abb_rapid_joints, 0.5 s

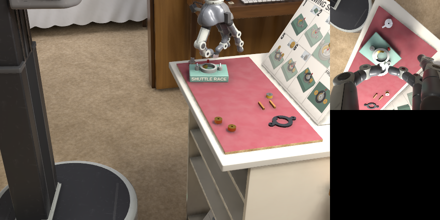R joints -36 58 -45 110 -101 -47 102, 581 -6 97, 5 0 -100, 77 64 4, 16, tips 0 -22 158, 30 95 176, 0 17 160, -30 95 176. Torso joints 904. Base. Camera 386 -1414 717, 2 86 -51, 100 -2 -1
MoveAbsJ [-35.6,57.7,-45.2,109.5,-101.0,-46.9,101.7], vmax, fine, tool0;
g_MoveTo 15.9;
Set_thumb [0.0,-21.8,158.0];
Set_index [30.3,94.8,176.3];
Set_middle [0.0,17.4,160.5];
Set_ring [-30.3,94.8,176.3];
Set_torso [903.9];
Set_base [0.0,0.0,0.0];

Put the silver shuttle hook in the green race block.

MoveAbsJ [-36.4,61.0,-44.4,106.7,-101.6,-49.7,109.1], vmax, fine, tool0;
g_MoveTo 1.0;
Set_thumb [0.0,-16.7,155.6];
Set_index [30.3,94.8,176.4];
Set_middle [0.0,6.9,154.9];
Set_ring [-30.3,94.8,176.4];
Set_base [0.2,0.0,0.0];
